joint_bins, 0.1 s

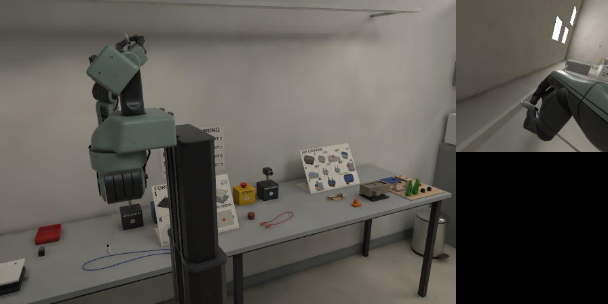R joints 93 68 132 -39 -66 79, -53 -460 1782, -7 -84 54, -91 28 31, 1, tips 22 40 129, 25 66 131, 8 54 76, -14 52 68. Torso joints 671. Base. Camera 170 904 1707, -40 -87 -28, -90 43 -3

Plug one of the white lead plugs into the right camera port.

127 128 128 128 128 128 0 128 128 128 128 128 128 128 128 128 128 128 128 128 106 128 128
